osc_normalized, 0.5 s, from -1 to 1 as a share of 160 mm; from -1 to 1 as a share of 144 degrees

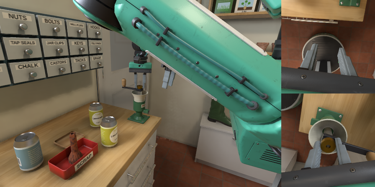R 565 -129 195, 1 1 -100, 92 40 1, 29. L 395 -30 251, 16 -2 -99, -16 -99 0, 42. Camera 257 563 412, 38 -87 -33, -91 -41 3

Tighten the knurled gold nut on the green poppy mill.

[-0.003, 0.000, 0.005, 0.000, 0.000, -0.279, 0.99, 0.001, -0.002, 0.000, 0.000, 0.000, 0.000, 0.24]
